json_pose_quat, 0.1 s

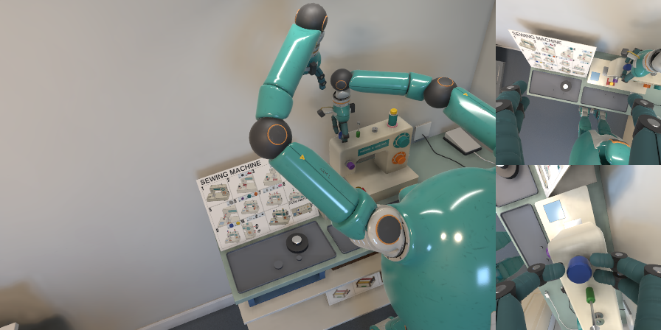R 530 42 299, 0 0 -100, 97 -24 0, 30, tips 0 -24 129, 12 21 130, -12 25 131. L 424 230 600, 27 6 -96, 14 -99 -2, 126, tips 0 75 145, 12 -74 147, -12 -74 147. Base. Camera -406 562 1136, 75 -12 -65, -30 -94 -17
{"right": {"position": [0.530, 0.042, 0.299], "rotation": [0.002, -0.788, -0.616, 0.001], "gripper": 0.030, "thumb": [0.000, -0.024, 0.129], "index": [0.012, 0.021, 0.130], "middle": [-0.012, 0.025, 0.131]}, "left": {"position": [0.424, 0.230, 0.600], "rotation": [0.022, -0.988, -0.069, -0.140], "gripper": 0.126, "thumb": [0.000, 0.075, 0.145], "index": [0.012, -0.074, 0.147], "middle": [-0.012, -0.074, 0.147]}, "base": [0.000, 0.000, 0.000]}

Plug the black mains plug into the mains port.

{"right": {"position": [0.530, 0.042, 0.298], "thumb": [0.000, -0.025, 0.129], "index": [0.012, 0.024, 0.130], "middle": [-0.012, 0.022, 0.131]}, "left": {"position": [0.424, 0.230, 0.599]}}
